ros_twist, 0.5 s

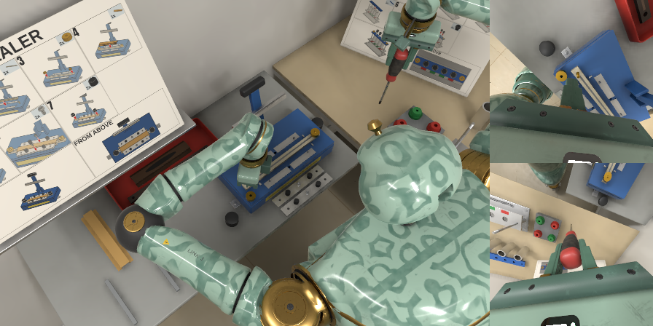R 410 -316 285, 0 0 -100, 78 63 0, 29. L 410 98 107, 0 0 -100, 73 -69 0, 0. Base. Camera 1 392 1096, 41 -27 -87, -55 -83 1

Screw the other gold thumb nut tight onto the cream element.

right_twist: {linear: {x: 0.000, y: 0.000, z: 0.000}, angular: {x: 0.00, y: 0.00, z: 0.00}}
right_gripper: {position: 0.000}
left_twist: {linear: {x: -0.032, y: 0.020, z: -0.005}, angular: {x: 0.00, y: 0.00, z: -0.61}}
left_gripper: {position: 0.035}
cmd_vel: {linear: {x: 0.000, y: 0.000}, angular: {z: 0.000}}
